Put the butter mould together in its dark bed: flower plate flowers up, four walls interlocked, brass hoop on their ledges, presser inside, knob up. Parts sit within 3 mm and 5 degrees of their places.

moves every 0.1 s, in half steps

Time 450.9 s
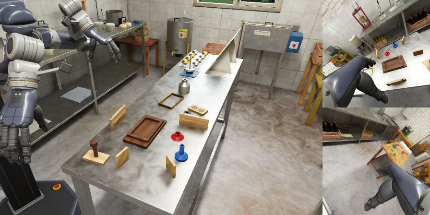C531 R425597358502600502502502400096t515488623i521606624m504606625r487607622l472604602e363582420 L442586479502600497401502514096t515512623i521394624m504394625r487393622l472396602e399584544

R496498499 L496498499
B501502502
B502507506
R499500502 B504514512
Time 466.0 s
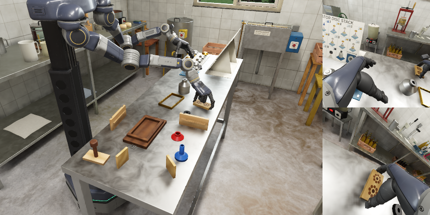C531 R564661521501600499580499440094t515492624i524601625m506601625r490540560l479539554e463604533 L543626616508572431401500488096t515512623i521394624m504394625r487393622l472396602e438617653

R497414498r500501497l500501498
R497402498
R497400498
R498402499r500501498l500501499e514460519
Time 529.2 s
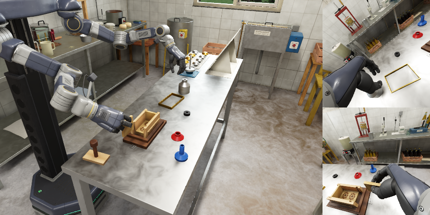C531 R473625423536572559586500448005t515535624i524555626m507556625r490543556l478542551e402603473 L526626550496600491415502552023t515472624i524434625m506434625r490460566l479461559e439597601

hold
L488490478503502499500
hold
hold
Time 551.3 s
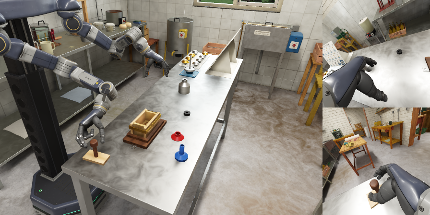C531 R439648418533564431410500457050t515515625i524579625m506579625r490540566l478539559e385608511 L498625535502600492400501490096t514509624i524397625m506397625r490459566l479460559e433610596

R498498499t500512500i500488500m500488500
Rt500512500i500488500m500488500
Rt500502499i499499500m500499500
R496498499t501511497i499494498m500495498r500500499l501501499
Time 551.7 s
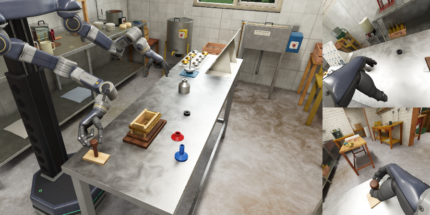C531 R440648418533564431410500457029t515525624i524569625m506569625r490540566l478539559e385608511 L498625535502600492400501490096t514509624i524397625m506397625r490459566l479460559e433610596

Rt502525491i498487496m499488495r500500497l501501498
Rt504537484i498480493m499481492l501500497
Rt504536484i498481494m499482493r500500497l501500497
R498490499r500500497
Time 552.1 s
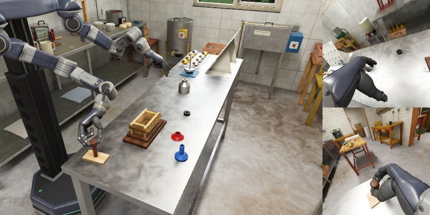C531 R439647418533565431410500457022t515529623i524565625m506567624r490540562l479539556e385608511 L498625535502600492400501490096t514509624i524397625m506397625r490459566l479460559e433610596

R498472499l500500498
R502448504500494500500t504533485i497483494r500500497l500500498
R510428514500486500500t504530488i497484495m499484494l500500498e498476525
R519426522500478500500t503527489i498486495m500486494r500501497l500501498e494474532
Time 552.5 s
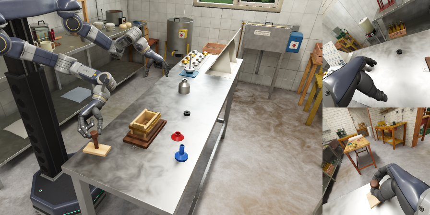C531 R442635420538565434413500450022t515529623i523566625m506567625r490540559l479540553e385605514 L498625535502600492400501490096t514509624i524397625m506397625r490459566l479460559e433610596

R526436529500470500500t503525491i498487496m500487495l500501498e486480532
R533448534500466500500t503524491m500488495r500501498e480486530
R535460535500464500500t502523492i498488496r500501498l500501499e481488526
R534470532500464500500t502522493m499489496l500501499e480492523
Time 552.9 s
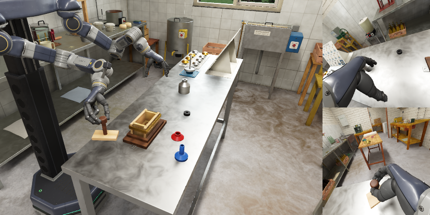C531 R450625427553565446429500430022t515529624i523566625m506567625r490541557l478541552e380601521 L498625535502600492400501490096t514509624i524397625m506397625r490459566l479460559e433610596

R534476532500464500500i499489497r500501499e482492520
R534478532500464500500t502522493r500502499e483490518
R533482534500464500500e486488517
R534486532500464500500
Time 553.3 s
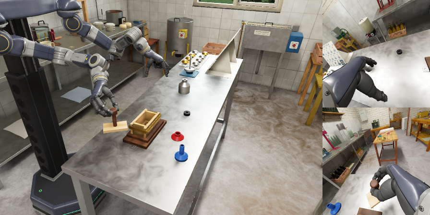C531 R459621435566565463451500413022t515529624i524565625m506567625r490543556l478541551e377598526 L498625535502600492400501490096t514509624i524397625m506397625r490459566l479460559e433610596

R534488532500464500500
R536488533502464501500t502523492m500489496
R536490533502464501500
R534492532500464500500e507470512
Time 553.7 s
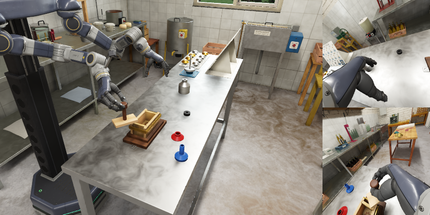C531 R467619444573566482476500403022t515529624i524565625m506567625r490543556l478541551e376595528 L498625535502600492400501490096t514509624i524397625m506397625r490459566l479460559e433610596

R534492532500464500500t502524491i498488496
R536492533500464500500
R537494531500464500500
R537496531500464500500
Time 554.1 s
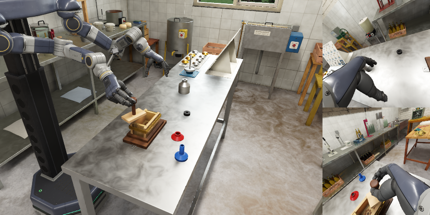C531 R476618452575566502503500400022t515529624i523565625m506567625r490543556l478541551e378589530 L498625535502600492400501490096t514509624i524397625m506397625r490459566l479460559e433610596

R537496531500464500500
R535496530499464502500
R533496529499466502500e520508480
R528498523500472500500
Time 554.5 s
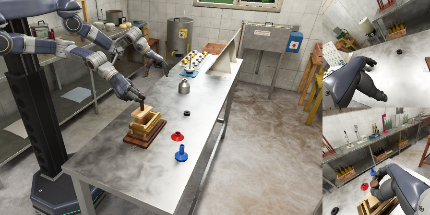C531 R484617459571567521528500404022t515529624i523565625m506567625r490543556l478541551e381589527 L498625535502600492400501490096t514509624i524397625m506397625r490459566l479460559e433610596

R518502517500482500500
R506504509500490500500
hold
R499500502501498498500
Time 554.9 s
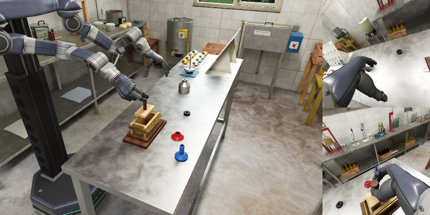C531 R486618461570567526535500406022t515529624i523565625m506567625r490543556l478541551e383591525 L498625535502600492400501490096t514509624i524397625m506397625r490459566l479460559e433610596

hold
hold
R497498498
hold
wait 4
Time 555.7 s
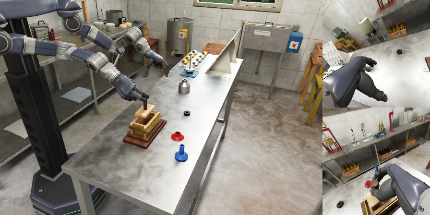C531 R487618461570567526535500406022t515529624i523565625m506567625r490543556l478541551e383591525 L498625535502600492400501490096t514509624i524397625m506397625r490459566l479460559e433610596

R496516499
R494534501
R496538502
R497532501498500499500
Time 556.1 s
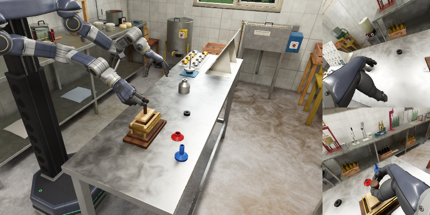C531 R486625462570567526535500406022t515529624i523566625m506567625r490543556l478541551e381595524 L498625535502600492400501490096t514509624i524397625m506397625r490459566l479460559e433610596

R497522501
R497512501
R496508499
R497508498
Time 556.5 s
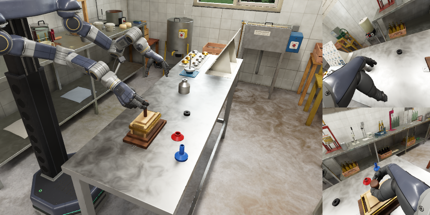C531 R486628462570567526535499406022t515529624i523566625m506567625r490543556l478541551e380597524 L498625535502600492400501490096t514509624i524397625m506397625r490459566l479460559e433610596

R497504498
hold
hold
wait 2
R497514498
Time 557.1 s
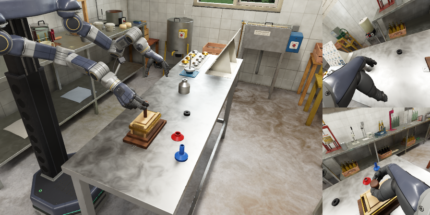C531 R486629462570567526535499406022t515529624i523566625m506567625r490543556l478541551e380598523 L498625535502600492400501490096t514509624i524397625m506397625r490459566l479460559e433610596

R498532499
R497542498
R496540499i498487496m500488495
R496532499
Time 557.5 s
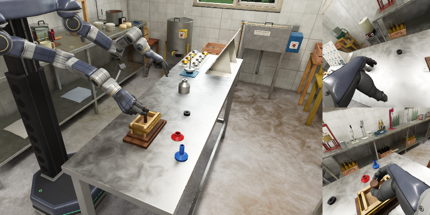C531 R486637461570567526535499406022t515529624i523565625m506567625r490543556l478541551e379602521 L498625535502600492400501490096t514509624i524397625m506397625r490459566l479460559e433610596

R497522501
R497512498
hold
hold
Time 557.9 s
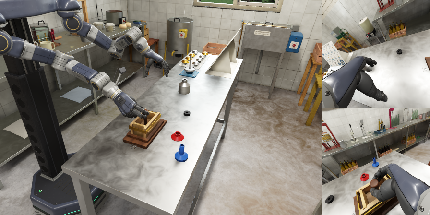C531 R486640462570567526535499406023t515528624i523566625m507567625r490543556l478541551e378603521 L498625535502600492400501490096t514509624i524397625m506397625r490459566l479460559e433610596

Rt501513497i499493498m500494498
R498502499t499500500i500499500m500499500
Rt500499500i500502500m500501500
R497500501t500498500i500503500m500503500
R497498501t500497500i500504500m500504500
R497492501t500491500i500508500m500508500r500499502l500499501
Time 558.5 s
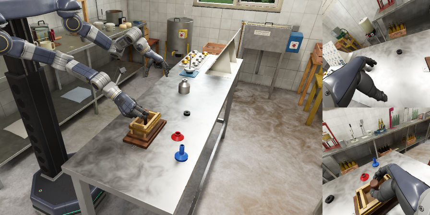C531 R486640462570567526535499406030t515525624i523570625m507571625r490543556l478541551e378603521 L498625535502600492400501490096t514509624i524397625m506397625r490459566l479460559e433610596

R498478499m500507500r500497503l501497503
R497462498m500504500r500498506l501498505
R494448498r500499504e513470513
R491438499r500500503l500500502
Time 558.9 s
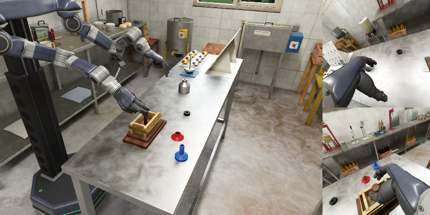C531 R486631462570567526535499406043t515518624i523576625m507576625r490541561l479539556e379600523 L498625535502600492400501490096t514509624i524397625m506397625r490459566l479460559e433610596

R471432497r500500502l500501503
R448430495
R428442493r500500502
R415456492r500500502l500500501
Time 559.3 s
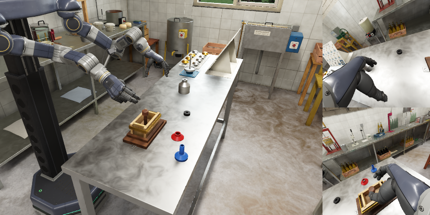C531 R474618461570567525535499406043t515517624i523576625m507576625r490541563l478540558e376596528 L498625535502600492400501490096t514509624i524397625m506397625r490459566l479460559e433610596

R415466492
R422474492r500500502l500499501
R441482492
R460488495e486498507
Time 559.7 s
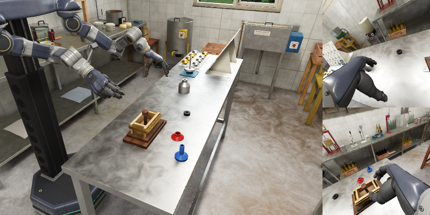C531 R459613459570566525535499406043t515517624i523576625m507576625r490540566l478539559e368598531 L498625535502600492400501490096t514509624i524397625m506397625r490459566l479460559e433610596

R479494496
hold
hold
hold
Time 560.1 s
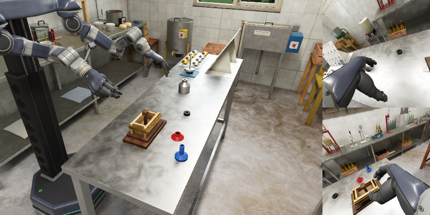C531 R458612459570567526535499406043t515517624i523576625m507576625r490540566l478539559e367598532 L498625535502600492400501490096t514509624i524397625m506397625r490459566l479460559e433610596

hold
hold
hold
hold
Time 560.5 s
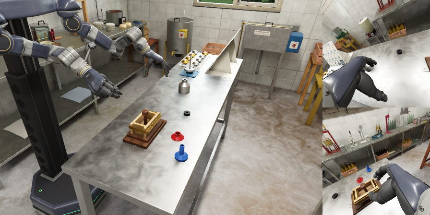C531 R458612459570567526535499406043t515517624i523576625m507576625r490540566l478539559e367598532 L498625535502600492400501490096t514509624i524397625m506397625r490459566l479460559e433610596

done
